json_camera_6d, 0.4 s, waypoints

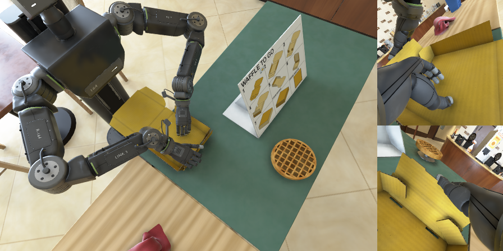R 8 116 793, 29 31 90, 85 34 -39, 0, tips 55 81 66, 20 68 88, 4 71 93, -11 66 89, -27 59 76. L -40 17 884, -5 59 80, -6 -81 59, 37, tips 13 -15 104, 18 -65 105, 3 -65 105, -11 -65 102, -23 -67 92. Base. Camera 826, -8 -41 -91
{"right": {"position": [0.008, 0.116, 0.793], "rotation": [0.434, -0.885, 0.167, 0.852, 0.343, -0.395], "gripper": 0.000, "thumb": [0.055, 0.081, 0.066], "index": [0.020, 0.068, 0.088], "middle": [0.004, 0.071, 0.093], "ring": [-0.011, 0.066, 0.089], "little": [-0.027, 0.059, 0.076]}, "left": {"position": [-0.040, 0.017, 0.884], "rotation": [-0.997, 0.018, -0.074, -0.059, -0.805, 0.590], "gripper": 0.037, "thumb": [0.013, -0.015, 0.104], "index": [0.018, -0.065, 0.105], "middle": [0.003, -0.065, 0.105], "ring": [-0.011, -0.065, 0.102], "little": [-0.023, -0.067, 0.092]}, "base": [0.000, 0.000, 0.000]}

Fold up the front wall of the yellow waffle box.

{"right": {"position": [-0.001, 0.113, 0.802], "rotation": [0.439, -0.883, 0.166, 0.852, 0.350, -0.389], "gripper": 0.000, "thumb": [0.054, 0.079, 0.068], "index": [0.020, 0.069, 0.089], "middle": [0.004, 0.070, 0.093], "ring": [-0.011, 0.066, 0.089], "little": [-0.026, 0.055, 0.076]}, "left": {"position": [-0.038, 0.019, 0.890], "rotation": [-0.997, 0.015, -0.070, -0.054, -0.802, 0.595], "gripper": 0.040, "thumb": [0.005, -0.012, 0.104], "index": [0.018, -0.065, 0.105], "middle": [0.004, -0.065, 0.105], "ring": [-0.011, -0.065, 0.102], "little": [-0.023, -0.067, 0.092]}, "base": [0.000, 0.000, 0.000]}
